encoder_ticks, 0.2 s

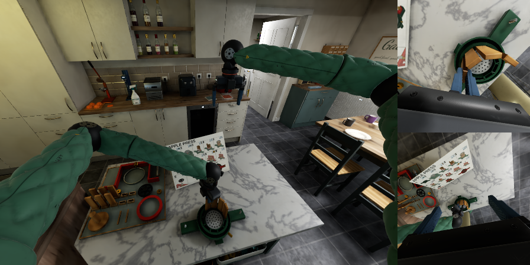R joints 108 46 -92 104 -76 97 -122, 760 -209 571, 0 0 -100, 0 -100 0, 110. L joints 84 17 -112 116 73 -71 39, 536 -103 141, 0 0 -100, -90 -43 0, 9. Torso joints 906. Base. Camera 155 -13 824, 82 -8 -56, -10 -99 0
3274,2572,996,3227,1183,3151,662,110,3004,2237,769,3363,2880,1237,2486,9,906,0,0,2048

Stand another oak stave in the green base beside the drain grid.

3274,2572,996,3227,1183,3151,662,110,3003,2239,768,3365,2873,1242,2488,26,906,0,0,2048
